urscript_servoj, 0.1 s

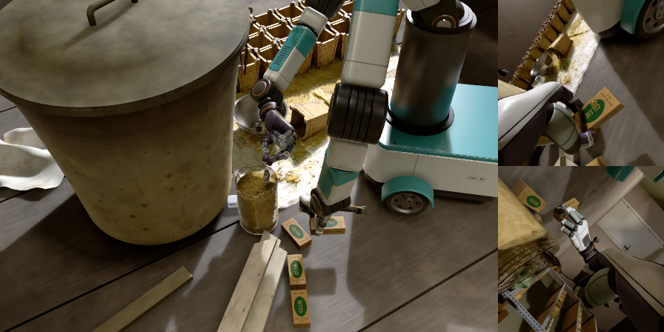R joints 49 -4 -75 47 131 -52 136, 373 296 262, 26 97 2, -95 26 -19, 0, tips 15 41 121, 23 53 121, 6 55 123, -8 29 64, -17 31 56. L joints 32 61 -88 78 36 14 -25, 237 342 86, 10 15 -98, -25 96 12, 36, tips 15 -19 122, 24 -71 123, 6 -71 122, -8 -28 65, -16 -31 57. Torso joints 5. Camera 183 1193 1204, 18 -67 -72, -98 -22 -4
servoj([0.8615, -0.0772, -1.3138, 0.8288, 2.2858, -0.9096, 2.3695]) # right
rq_move(255) # right
set_thumb([0.015, 0.041, 0.121]) # right
set_index([0.023, 0.053, 0.121]) # right
set_middle([0.006, 0.055, 0.123]) # right
set_ring([-0.008, 0.029, 0.064]) # right
set_little([-0.017, 0.031, 0.056]) # right
servoj([0.5595, 1.0608, -1.5352, 1.3538, 0.6319, 0.2391, -0.4409]) # left
rq_move(155) # left
set_thumb([0.015, -0.019, 0.122]) # left
set_index([0.024, -0.071, 0.123]) # left
set_middle([0.006, -0.071, 0.122]) # left
set_ring([-0.008, -0.028, 0.065]) # left
set_little([-0.016, -0.031, 0.057]) # left
set_torso([0.005])

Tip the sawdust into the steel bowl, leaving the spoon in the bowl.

servoj([0.8612, -0.0765, -1.3130, 0.8310, 2.2826, -0.9074, 2.3651]) # right
set_thumb([0.016, 0.050, 0.118]) # right
set_index([0.023, 0.048, 0.120]) # right
set_middle([0.006, 0.051, 0.121]) # right
set_ring([-0.008, 0.029, 0.063]) # right
set_little([-0.017, 0.031, 0.057]) # right
rq_move(195) # left
set_thumb([0.016, -0.030, 0.119]) # left
set_index([0.023, -0.063, 0.122]) # left
set_middle([0.006, -0.067, 0.121]) # left
set_ring([-0.008, -0.028, 0.063]) # left
